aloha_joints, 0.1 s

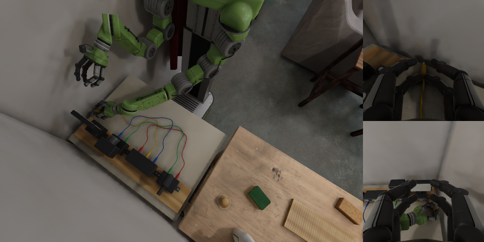R joints 0 -7 82 81 40 -118 130, 607 -198 344, 86 0 -50, 0 -100 0, 27, tips 18 -21 146, 18 21 146, -18 21 147, -18 -21 147. L joints -29 25 32 36 60 -56 51, 646 -261 27, 36 -79 -49, -91 -42 0, 26, tips 18 21 147, 18 -21 147, -18 -9 144, -18 9 144. Torso joints 619. Base. Camera 746 356 1007, -31 -17 -93, -56 83 4
[-0.501, 0.434, 0.566, 0.624, 1.040, -0.969, 0.889, 0.20, 0.018, 0.021, 0.147, 0.018, -0.021, 0.147, -0.018, -0.009, 0.144, -0.018, 0.009, 0.144, -0.003, -0.126, 1.428, 1.422, 0.693, -2.067, 2.273, 0.21, 0.018, -0.021, 0.146, 0.018, 0.021, 0.146, -0.018, 0.021, 0.147, -0.018, -0.021, 0.147, 0.619, 0.000, 0.000, 0.000]

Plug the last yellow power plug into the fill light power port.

[-0.500, 0.427, 0.579, 0.629, 1.037, -0.980, 0.901, 0.20, 0.018, 0.021, 0.147, 0.018, -0.021, 0.147, -0.018, 0.007, 0.136, -0.018, -0.007, 0.136, -0.003, -0.127, 1.428, 1.423, 0.693, -2.067, 2.273, 0.21, 0.018, -0.021, 0.146, 0.018, 0.022, 0.146, -0.018, 0.022, 0.147, -0.018, -0.022, 0.147, 0.619, 0.000, 0.000, 0.000]
